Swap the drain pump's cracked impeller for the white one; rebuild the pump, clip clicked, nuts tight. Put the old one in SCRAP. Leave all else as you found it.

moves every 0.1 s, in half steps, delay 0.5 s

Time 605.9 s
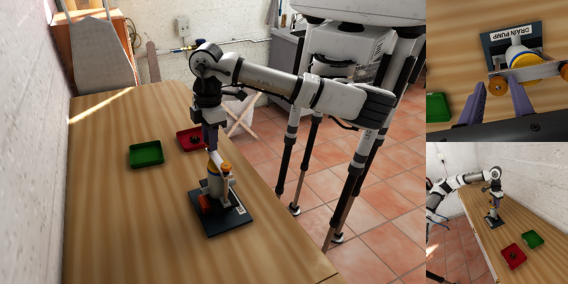C537 R497609392500600499551499414033e582571376

R498500499502380501500e500510496
R501498498500380500500
R500500500500380500500e497510497
R500500500500380500500e500500500
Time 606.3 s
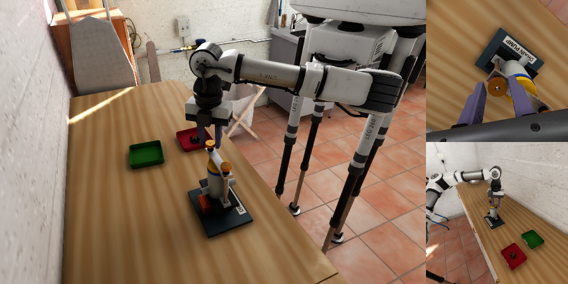C537 R497609392500600499598500480033e585564378

R500502500502380501500e501504498
R501500498500380500500e502498501
R500500500500380500500e500502500
R499500502500380500500e498504499
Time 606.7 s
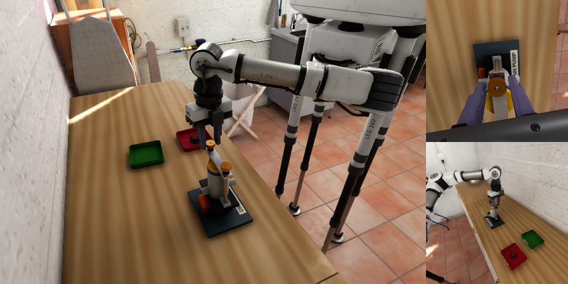C537 R497609392500600500581500559033e585564378

R500500500500380500500e501494503
R500500500500380500500e498502499
R500498500498380499500e500498500
R500500500500380500500e497508497
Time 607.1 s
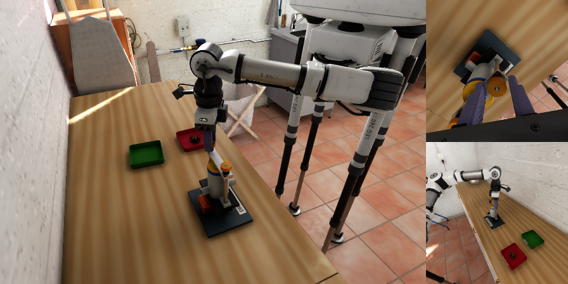C537 R497609392500600500511500599033e585564378

R500500500500380500500
R500502500500380500500e498504499
R500500500500380500500e500500500
R500500500500380500500e498502499
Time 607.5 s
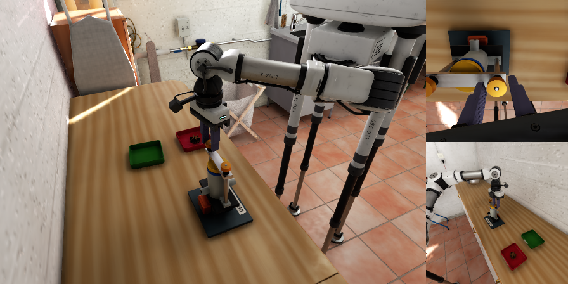C537 R497609392500600500433500575033e585563378

R501500498500382500500e500498500
R500500500500386500500
R500500500500412500500
R500498500500454500500
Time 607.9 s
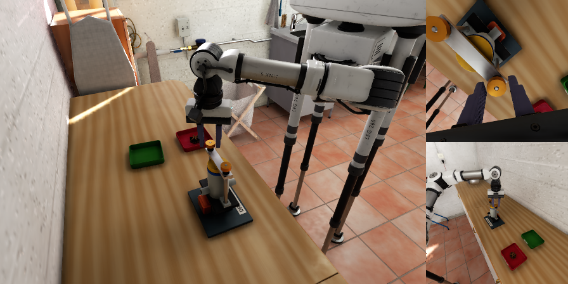C537 R497609392500600499400500501033e585563378

R500500500500486500500
hold
R500500500500500500467
hold
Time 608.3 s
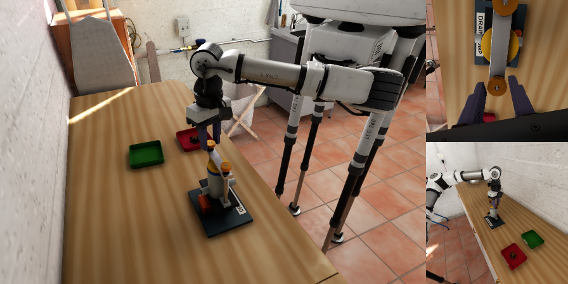C537 R497609392500600499431499428033e585563378

hold
hold
hold
hold
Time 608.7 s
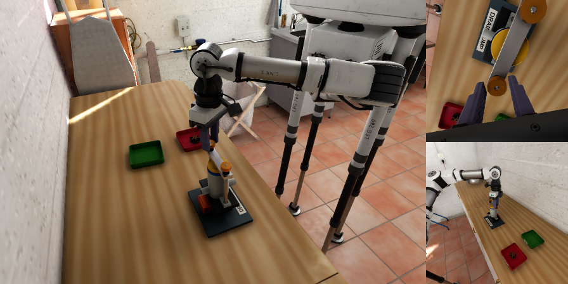C537 R497609392500600499447499415033e585561379

hold
hold
R500500500500516500500
R500502500500544500500e495522491
R500502500500576500500
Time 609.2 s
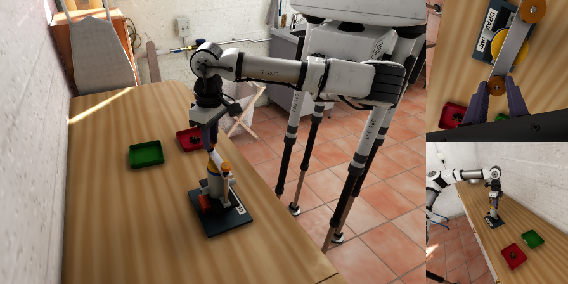C537 R497609392500600499447499415024e585561379

R499502502500600500500
R499502502500614500500
R499504502500620500500
R499504502500620500500
R499504502500620500500e490538489
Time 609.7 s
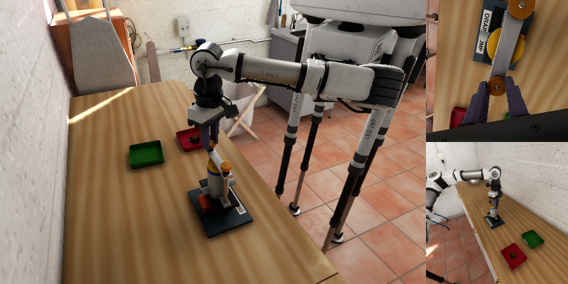C537 R497609392500600499432499427024e585562379

R499504502500620500500e495516496
R499504502500620500500e498504499
R499506502500620500500
R499506502500620500500e500500500
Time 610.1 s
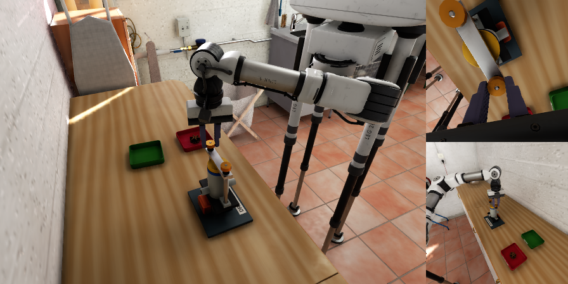C537 R497609392500600499400500496024e584569376

R499506502500622500500
R499506502500622500500e500498500
R499506502500620500500e502496501
R499508502500620500500
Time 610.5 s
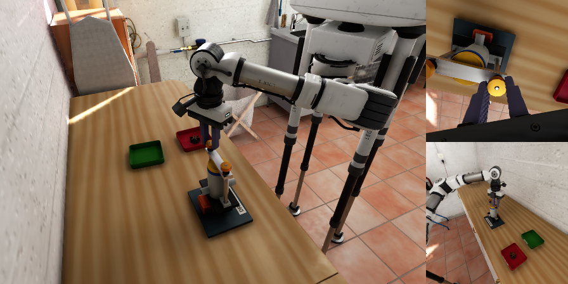C537 R497609391500600500430500571024e583572375

R499508502500620500500e500500500
R499508502500620500500e500500500
R498508504500620500500e501506498
R498510504500620500500e500500500
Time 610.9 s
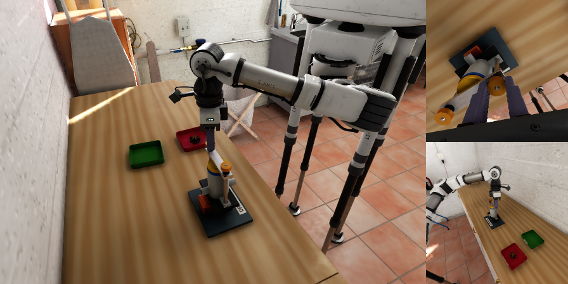C537 R497609391500600500506500600024e582573375

R498510504500622500500e501504498
R499510502500622500500e501504498
R499510502500620500500e503502499
R498510504500620500500e501508498
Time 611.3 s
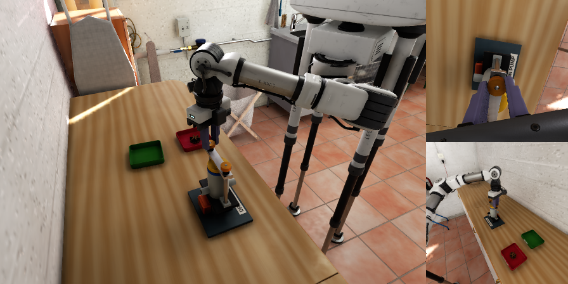C537 R497609391500600499577500563024e583572375

R498512504500612500500e500502500
R499512502501594498500e502496501
R499512502501578498500e503500499
R499512502501568498500
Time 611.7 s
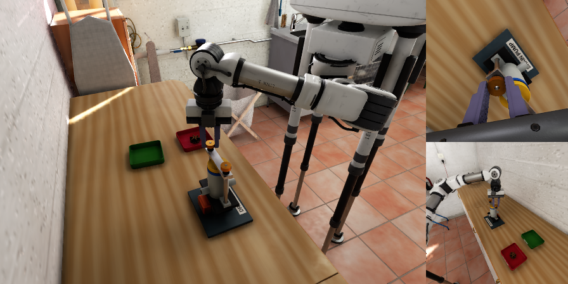C537 R497609391500600499599500484024e582573375

R499512502501564498500
R499512502501562498500
R499512502500550500500
hold
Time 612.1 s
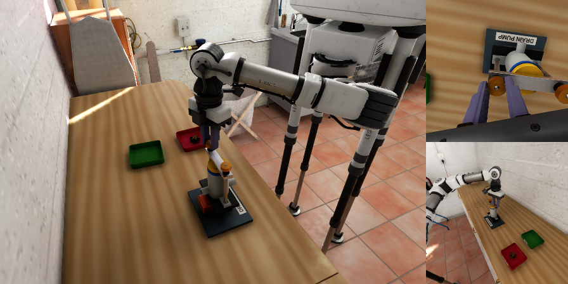C537 R497609391500600499564500424024e583572375

hold
hold
R499504502
R499500502501502498518
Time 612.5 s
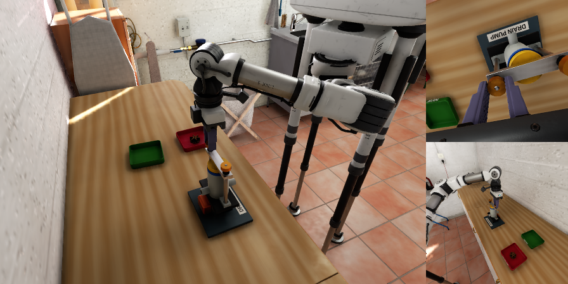C537 R497609391500600499527499404024e582574375

hold
R499498502
hold
hold
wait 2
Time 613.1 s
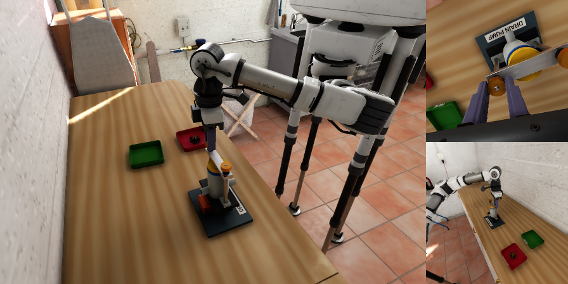C537 R497609391500600499522499402024e582575375

hold
hold
hold
R500484500
R503466503500498500518
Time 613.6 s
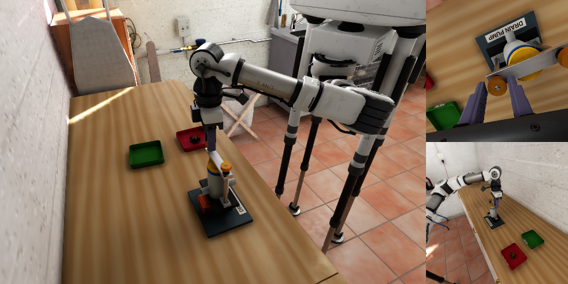C537 R497609392500600499521499402038e582574375

R517448512500488500500
R535440524500476500500
R552438536500468500500
R562442542500466500500
R562454542502470501500
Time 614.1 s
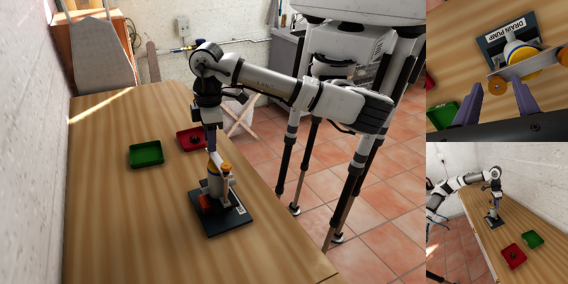C537 R497608392500600499521499402042e581574375

R554466536503474499500
R541486526501480498500
R525500517501486498500
R512506507
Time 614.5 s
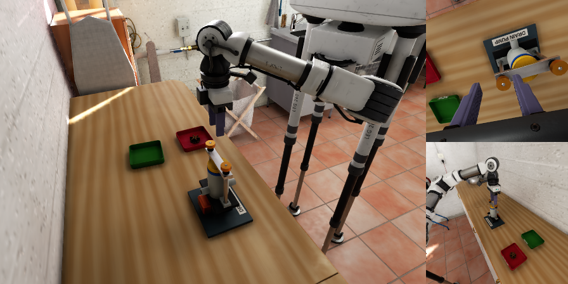C537 R503596396500600499534499406053e586567376

hold
R500500500
hold
hold
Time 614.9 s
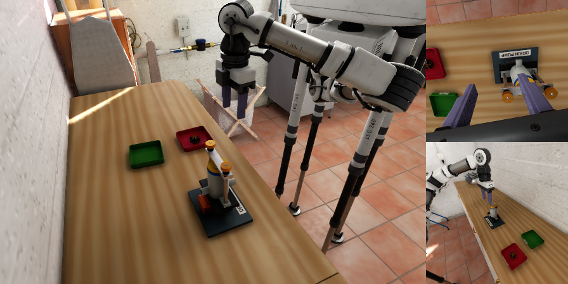C537 R514589403500600499551499414060e594562378

hold
hold
hold
hold
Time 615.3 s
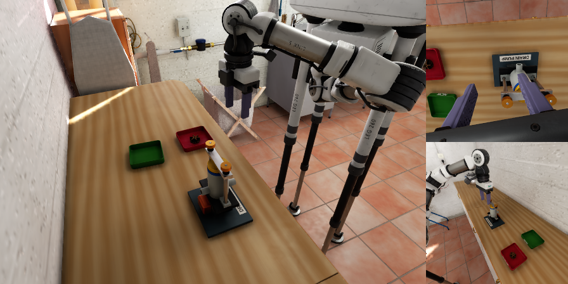C537 R515590404500600500553500415060e596562378

hold
hold
hold
hold
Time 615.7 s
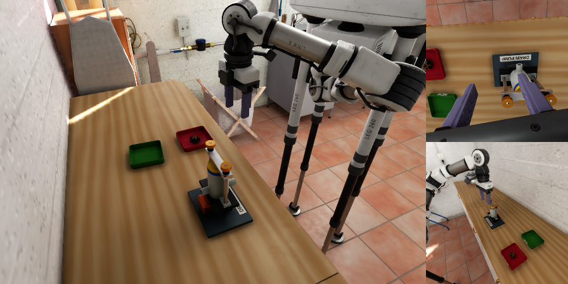C537 R515590404500600500553500415060e595562378

hold
hold
hold
hold
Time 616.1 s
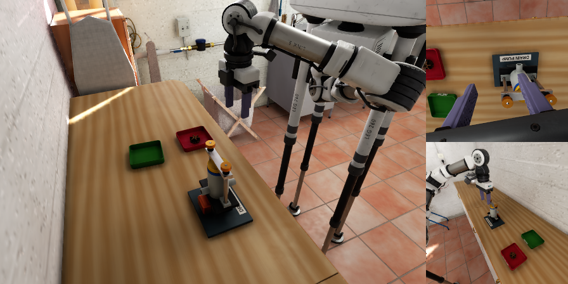C537 R515590404500600500553500415060e595562378

done
